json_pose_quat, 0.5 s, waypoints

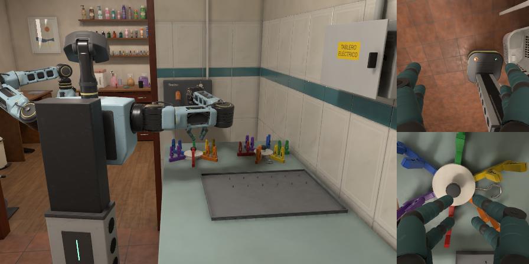R 454 -357 113, 3 -3 -100, 26 -96 4, 25, tips 18 -21 131, 19 21 131, -19 21 131, -19 -20 131. L 407 283 225, 0 0 -100, 0 -100 0, 112, tips 19 66 131, 19 -66 131, -19 -66 131, -19 66 131. Base. Camera -1050 -517 582, 95 10 -28, 10 -100 -1
{"right": {"position": [0.454, -0.357, 0.113], "rotation": [0.018, 0.991, 0.133, 0.011], "gripper": 0.025, "thumb": [0.018, -0.021, 0.131], "index": [0.019, 0.021, 0.131], "middle": [-0.019, 0.021, 0.131], "ring": [-0.019, -0.020, 0.131]}, "left": {"position": [0.407, 0.283, 0.225], "rotation": [0.001, 1.000, 0.000, 0.000], "gripper": 0.112, "thumb": [0.019, 0.066, 0.131], "index": [0.019, -0.066, 0.131], "middle": [-0.019, -0.066, 0.131], "ring": [-0.019, 0.066, 0.131]}, "base": [0.000, 0.000, 0.000]}

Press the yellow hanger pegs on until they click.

{"right": {"position": [0.493, -0.385, 0.115], "rotation": [0.000, 0.921, -0.391, 0.002]}, "left": {"position": [0.407, 0.284, 0.225]}}
